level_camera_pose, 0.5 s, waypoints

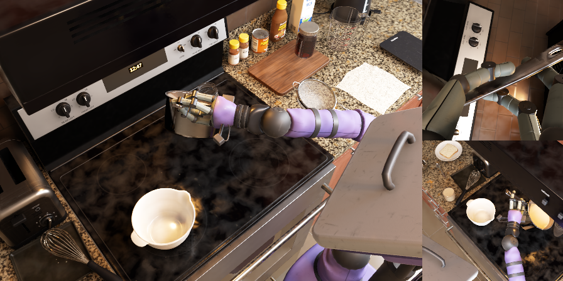R -88 755 718, -97 0 24, -6 -98 -21, 11, tips 20 18 130, 18 45 147, -18 -9 133, -18 -42 147. Camera 1975, -1 78 62, 100 1 0
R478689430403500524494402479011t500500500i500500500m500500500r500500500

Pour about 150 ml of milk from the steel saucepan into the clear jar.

R478687431403500525494403478000t498509489i500482498m500494495r500517498
